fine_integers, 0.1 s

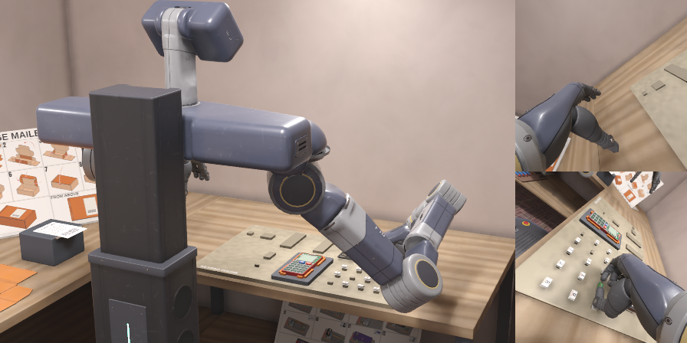R 452 -282 15, 0 4 -100, 6 100 4, 5, tips 17 33 107, 18 62 108, 6 44 74, -10 41 66, -22 39 59. L 467 250 162, 26 0 -97, -97 0 -26, 96, tips 15 12 123, 21 -106 124, 4 -106 125, -13 -107 122, -28 -104 102. Base. Camera -1191 -782 760, 86 44 -28, 45 -89 -2
45161,-28231,1548,-888,-31369,-658,514,1732,3274,10673,1783,6202,10779,595,4375,7425,-958,4053,6604,-2155,3949,5926,46671,25027,16157,-20865,20798,-2701,9600,1502,1198,12309,2111,-10566,12424,401,-10620,12530,-1256,-10691,12154,-2816,-10436,10223,0,0,0

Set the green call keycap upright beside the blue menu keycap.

45165,-28229,1580,-890,-31373,-654,0,1733,3674,10673,1783,5702,10779,582,4396,7459,-1041,4052,6543,-2138,3951,5930,46677,25024,16154,-20868,20801,-2698,9600,1501,1198,12309,2112,-10566,12424,401,-10620,12530,-1257,-10691,12154,-2816,-10436,10223,-9,18,2
